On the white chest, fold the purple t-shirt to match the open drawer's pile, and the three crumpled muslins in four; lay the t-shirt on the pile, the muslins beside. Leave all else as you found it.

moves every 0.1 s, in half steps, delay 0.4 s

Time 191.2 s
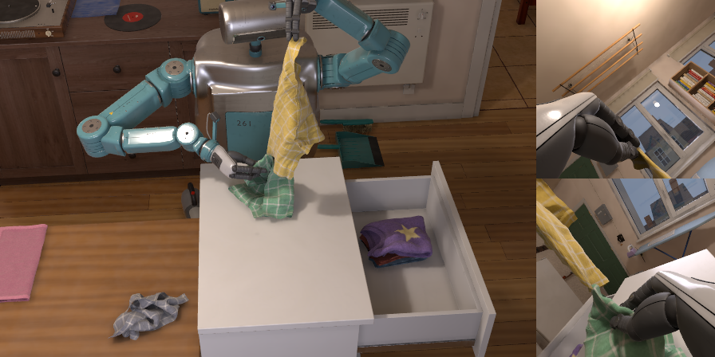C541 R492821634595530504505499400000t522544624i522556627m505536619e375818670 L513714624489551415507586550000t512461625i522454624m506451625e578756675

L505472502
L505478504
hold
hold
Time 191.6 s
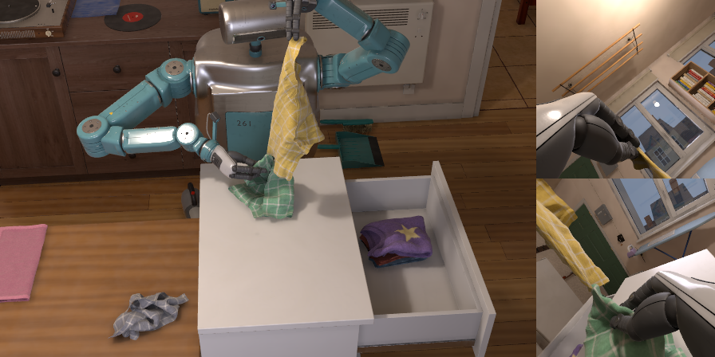C541 R492821634595530504505499400000t522544624i523556627m505536619e375818670 L513713624489551415507586551000t512461625i521454624m506451625e578756675

L506472505e499486513
L506464505
L508466506
hold
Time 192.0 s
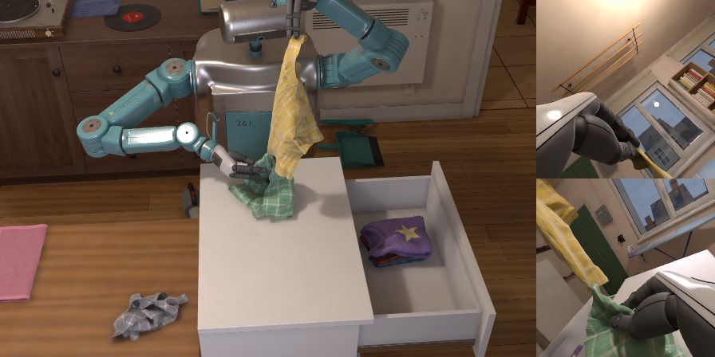C541 R492821634595530504505499400000t522545623i523556627m505536619e375818670 L513712624489551415508586551000t512461625i521454624m506451625e577755675

Lt507457478i498514491m499511493
hold
hold
L505476504t508456478
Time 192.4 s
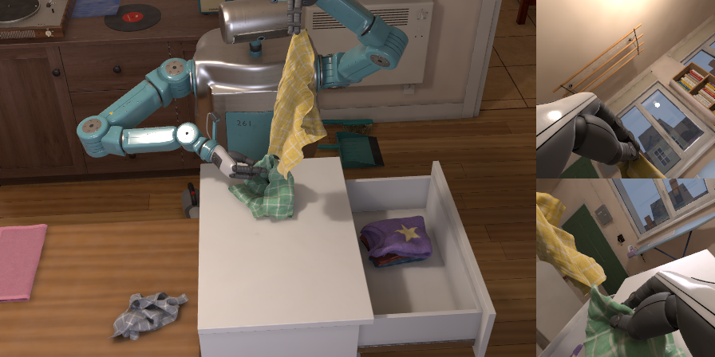C541 R492821634595530504505499400000t523545623i523557627m505536619e375818670 L514709624489551415507586551000t512463626i520461621m506452625e577753677

L507468503
Lm498510494
L505478504
Lt509461480
